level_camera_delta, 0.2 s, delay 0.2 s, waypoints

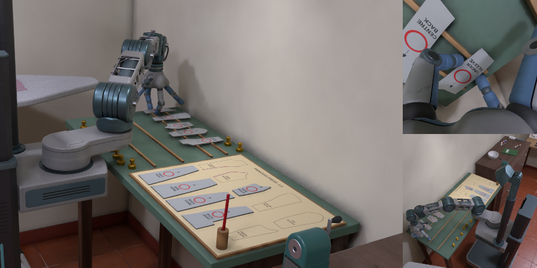R -139 761 2253, 0 100 0, -51 0 86, 37, tips 0 -28 157, 124 0 138, 0 29 157, -124 0 138. Base. Camera 770, 2 35 93, 100 -7 0

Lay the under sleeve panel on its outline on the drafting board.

R500496500500500500484t500503499i495500505m500494498r505500505 B500500500
